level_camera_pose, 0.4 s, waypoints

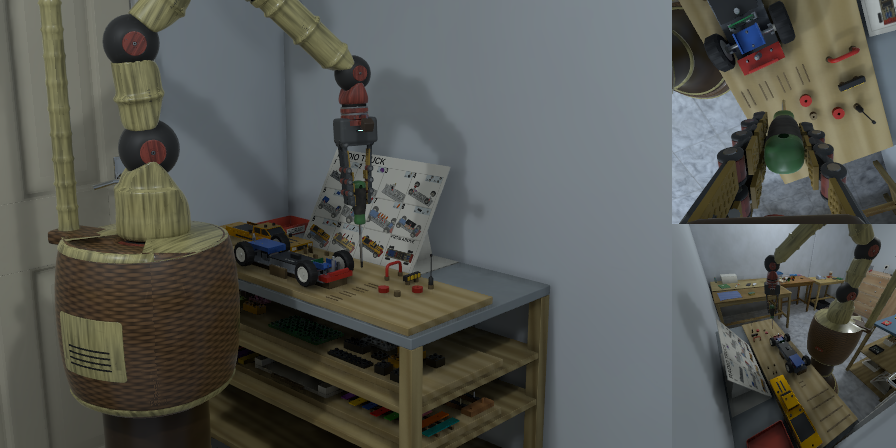R 45 451 2046, 4 100 -9, 93 0 37, 31. Camera 697, 0 25 97, 100 1 0
R511613762504600491593500537031

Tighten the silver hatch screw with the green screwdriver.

R498606773503600496563501578000
